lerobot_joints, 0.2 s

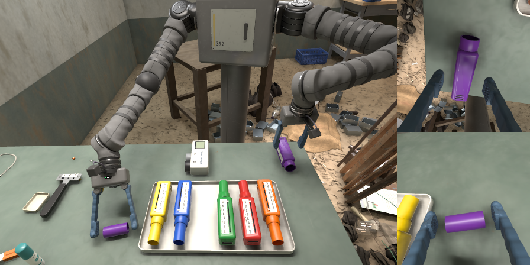R joints 53 10 -30 40 66 -47 -19, 845 -146 29, 68 40 -62, 51 -86 0, 95. L joints 77 62 -90 117 -122 105 39, 399 283 82, -20 -6 -98, 30 -95 -1, 70. Camera 1073 225 609, -74 -31 -60, -35 94 -6
{"right_j1.pos": 53.5, "right_j2.pos": 10.3, "right_j3.pos": -30.3, "right_j4.pos": 40.3, "right_j5.pos": 66.4, "right_j6.pos": -47.2, "right_j7.pos": -19.0, "right_grip.pos": 76, "left_j1.pos": 77.4, "left_j2.pos": 62.0, "left_j3.pos": -89.7, "left_j4.pos": 116.6, "left_j5.pos": -122.3, "left_j6.pos": 105.2, "left_j7.pos": 38.7, "left_grip.pos": 56}

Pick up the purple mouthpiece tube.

{"right_j1.pos": 53.8, "right_j2.pos": 9.5, "right_j3.pos": -29.9, "right_j4.pos": 37.9, "right_j5.pos": 67.1, "right_j6.pos": -45.3, "right_j7.pos": -21.9, "right_grip.pos": 76, "left_j1.pos": 77.3, "left_j2.pos": 62.0, "left_j3.pos": -89.7, "left_j4.pos": 116.6, "left_j5.pos": -122.2, "left_j6.pos": 105.1, "left_j7.pos": 38.6, "left_grip.pos": 56}
